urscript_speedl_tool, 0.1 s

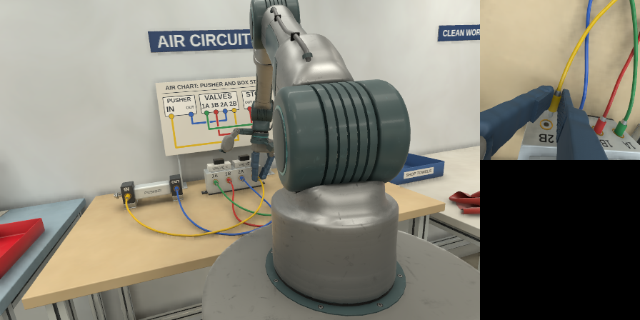R 38 312 958, -15 99 -5, -95 -16 -26, 12. Base. Camera 1230, -2 24 97, 100 8 0

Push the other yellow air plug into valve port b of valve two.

speedl(in_tool([0.000, 0.000, 0.000, 0.00, 0.00, 0.00]), a=5)
rq_move(254)
set_base([0.000, 0.000, 0.00])
